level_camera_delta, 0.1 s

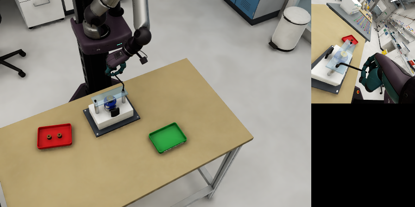R -134 1074 954, -14 99 1, -91 -12 -40, 0, tips 18 41 104, 19 55 108, 7 45 63, -10 43 56, -22 42 51. Base. Camera 1255, 4 80 60, 100 -5 0

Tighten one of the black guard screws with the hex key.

R493502495498484499501t502506497i503486492m500500500r500500500l500500500 B500500500
